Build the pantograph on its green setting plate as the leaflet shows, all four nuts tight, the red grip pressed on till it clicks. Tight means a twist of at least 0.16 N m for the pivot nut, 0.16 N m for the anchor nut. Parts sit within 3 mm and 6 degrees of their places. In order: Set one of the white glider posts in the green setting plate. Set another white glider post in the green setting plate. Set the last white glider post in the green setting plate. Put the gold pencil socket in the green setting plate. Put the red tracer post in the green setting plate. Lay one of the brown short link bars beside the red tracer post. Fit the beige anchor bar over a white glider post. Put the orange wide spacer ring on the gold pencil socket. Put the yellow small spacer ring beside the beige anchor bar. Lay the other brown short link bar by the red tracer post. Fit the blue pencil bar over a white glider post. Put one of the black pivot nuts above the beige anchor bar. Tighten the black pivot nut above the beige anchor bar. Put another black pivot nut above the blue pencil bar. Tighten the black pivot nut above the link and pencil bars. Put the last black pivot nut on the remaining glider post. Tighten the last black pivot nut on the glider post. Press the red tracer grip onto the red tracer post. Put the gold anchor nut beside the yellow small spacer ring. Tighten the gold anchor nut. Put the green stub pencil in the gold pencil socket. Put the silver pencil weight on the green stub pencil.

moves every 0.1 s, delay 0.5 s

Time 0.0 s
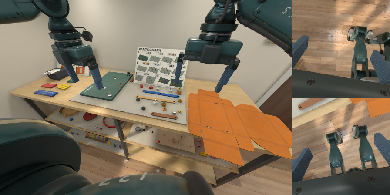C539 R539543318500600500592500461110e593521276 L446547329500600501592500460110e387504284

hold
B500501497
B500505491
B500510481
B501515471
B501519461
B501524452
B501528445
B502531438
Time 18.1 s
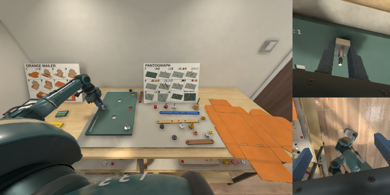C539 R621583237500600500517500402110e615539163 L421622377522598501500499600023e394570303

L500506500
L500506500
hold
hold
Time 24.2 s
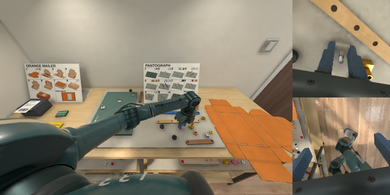C539 R621583237500600500517500402110e615539163 L553628340501600501588499547023e482579317

L448498508501506497500e443508509
L446500508501506498500
L446501508500507499500
L446500508499507500500
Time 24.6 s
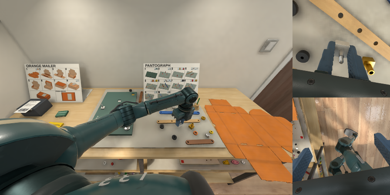C539 R620583237500600500518500402110e615539163 L544622342502600502591497542023e472580321

L446500508500506502500
L446500508500506503500
L446500508499506504500
L445500508499506504500
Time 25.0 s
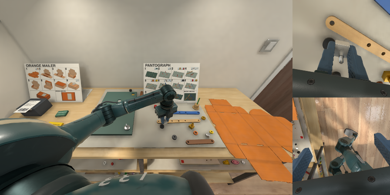C539 R621582237500600500517500402110e615539163 L522621345506600503594494534023e448583323

L445500508499507503500
L446500509499507501500e456483488
L446500509499506501500e458481486
L446500509500506501500e459480483
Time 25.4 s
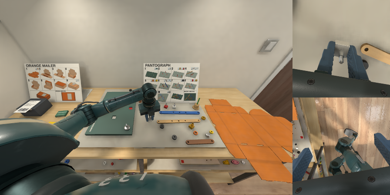C539 R621582237500600500517500402110e615539163 L499621349503600502597497525023e429581321

L447500508500506500500
L449500508500506500500
L452500507500506501500
L459500506500506501500
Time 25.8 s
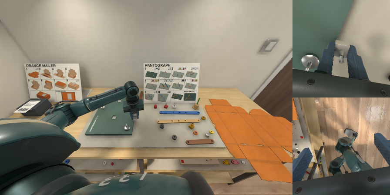C539 R621582237500600500517500402110e615539163 L476621352501600501599499516023e411575316

L469500505500506501500
L483499503500504500500
hold
hold
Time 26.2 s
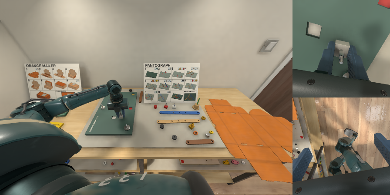C539 R621583237500600500517500402110e615539163 L455621355500600501600500506023e396566308

hold
hold
hold
L500501500e499492502
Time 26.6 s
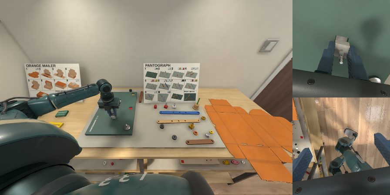C539 R621583237500600500517500402110e615539163 L446620357500600501600500501023e392562304

Le498486503
Le498483504
Le498485503
Le499487503
Le500488503
Le500487503
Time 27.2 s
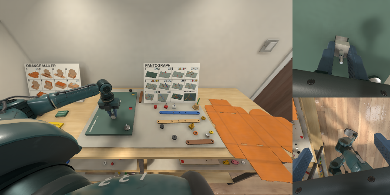C539 R621583237500600500517500402110e615539163 L446621357500600501600500501023e391559305

hold
Le500490502
Le500486503
hold
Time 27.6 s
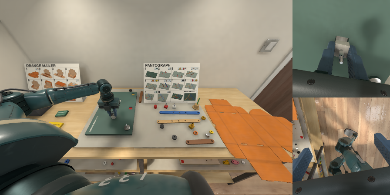C539 R620582237500600500517500402110e615539163 L446621357500600501600500501023e391553307

Le500489502
Le501486503
L500500500
Le501490503
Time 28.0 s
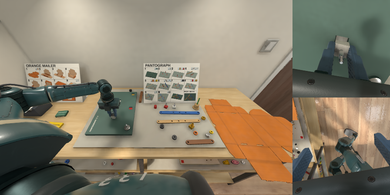C539 R621582237500600500517500402110e615539163 L447621357500600501600500501023e391548308

hold
hold
hold
hold
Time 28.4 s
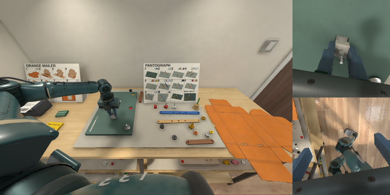C539 R621583237500600500517500402110e615539163 L447621357500600501600500501023e392544309

L499501501
L499503501
L500505501
L500505501
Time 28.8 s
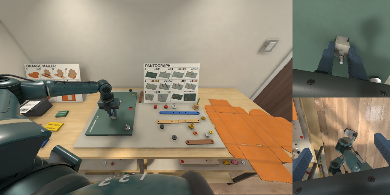C539 R620583237500600500517500402110e615539163 L446621357500600501600500501023e392543309

L500505501
L501505500
L501505500
L500505500
hold
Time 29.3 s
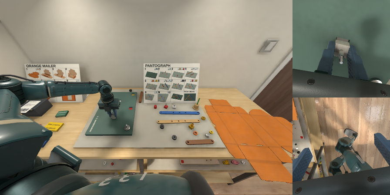C539 R621583237500600500517500402110e615539163 L446623357500600501600500501023e393543310

hold
L500500500
hold
L500500500500500500514
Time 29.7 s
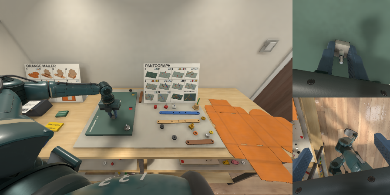C539 R621583237500600500517500402110e615539163 L446625357500600501600500501023e393544310

L500500500500500500509
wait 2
L500498500
L500488500
L502476501
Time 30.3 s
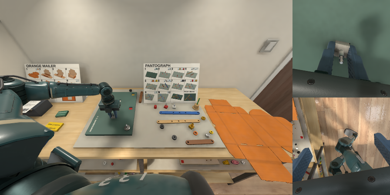C539 R621583237500600500517500402110e615539163 L446625357500600501600500500029e393544310

L509465504
Re499500500 L518461508500501500500e508488509
L530464514
L539470519500502500500
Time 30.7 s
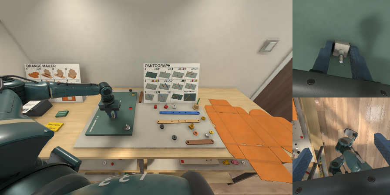C539 R621583237500600500517500402110e615539162 L446623357500600501600500501032e393544310

L544474521
L545476522500502500500
L546476522
L546477522500502500500
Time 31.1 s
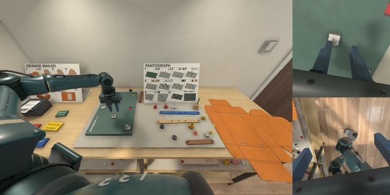C539 R620583237500600500518500402110e615538163 L453608361500600502600500500032e396539313

L544478521500502500500e544488519
L540479519500502500500
L534482516
L526486512500501500500
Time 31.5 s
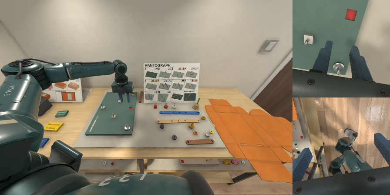C539 R621583237500600500517500402110e615538163 L472597369500600501600500497032e412535325

L514493507500501500500
L505498503
hold
hold
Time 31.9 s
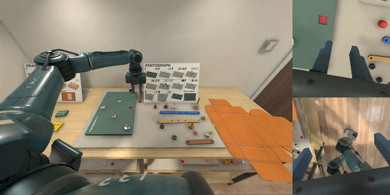C539 R620582237500600500517500402110e615538163 L489588377500600500600500495032e429531331

B500500498
B500500489
B500500472
B500499454
B500499444
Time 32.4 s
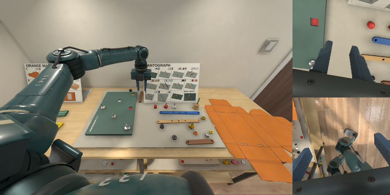C539 R621582237500600500518500402110e615538163 L493587379500600500600500494032e434531332

B500499444
B500499453
B500500470
hold
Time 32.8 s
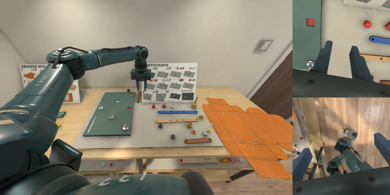C539 R621582237500600500517500402110e614538160 L493587379501600500600500494032e436531333

hold
hold
hold
hold
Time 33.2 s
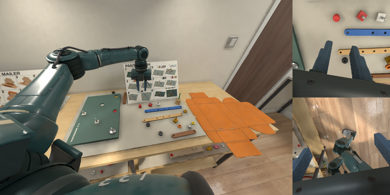C539 R621582237500600500517500402110e614538162 L493587379500600500600500494032e434531333

hold
hold
R500503500e500503500 L500503500e500503500
R500510500e500510500 L500510500e500510500
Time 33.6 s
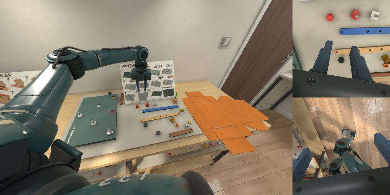C539 R621582237500600500517500402110e615538163 L493587379500600500600500494032e434531332

R500518500e500518500 L500518500e500518500
R500524500e500522500 L500524500e500523500
R500528500e499522499 L500528500e500525500
R500527500e499522499 L500527500e500525500
R500524500e500524500 L500524500e500524500
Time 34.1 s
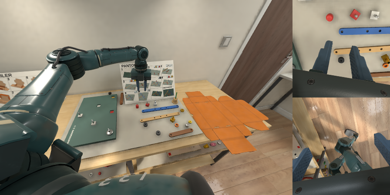C539 R621583237500600500517500402110e615539163 L493587379500600500600500494032e434532332

R500523500e500524500 L500523500e500523500
R500523500e500523500 L500522500e500523500
R500522500e500523500 L500522500e500523500
R500519500e500524501 L500519500e500521500
